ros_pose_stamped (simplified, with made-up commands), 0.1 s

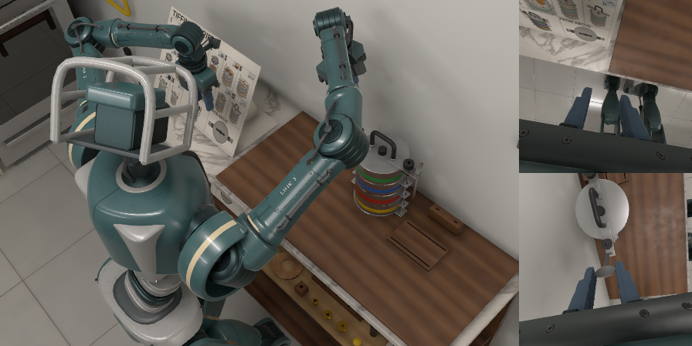R 556 -71 357, 14 -15 -98, -99 0 -14, 28. L 336 236 284, 0 -1 -100, 0 -100 1, 40. Base. Camera -218 -760 1378, 35 51 -78, 74 -67 -10
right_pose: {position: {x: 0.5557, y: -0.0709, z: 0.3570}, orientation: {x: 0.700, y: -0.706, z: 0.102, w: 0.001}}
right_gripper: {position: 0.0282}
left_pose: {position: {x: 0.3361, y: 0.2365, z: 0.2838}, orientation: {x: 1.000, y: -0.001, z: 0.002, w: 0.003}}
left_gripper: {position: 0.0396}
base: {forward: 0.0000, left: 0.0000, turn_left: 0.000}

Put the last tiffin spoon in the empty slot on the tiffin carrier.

right_pose: {position: {x: 0.5537, y: -0.0658, z: 0.3390}, orientation: {x: 0.706, y: -0.701, z: 0.103, w: 0.002}}
right_gripper: {position: 0.0000}
left_pose: {position: {x: 0.3362, y: 0.2366, z: 0.2837}, orientation: {x: 1.000, y: -0.001, z: 0.002, w: 0.003}}
base: {forward: 0.0000, left: -0.0002, turn_left: 0.000}
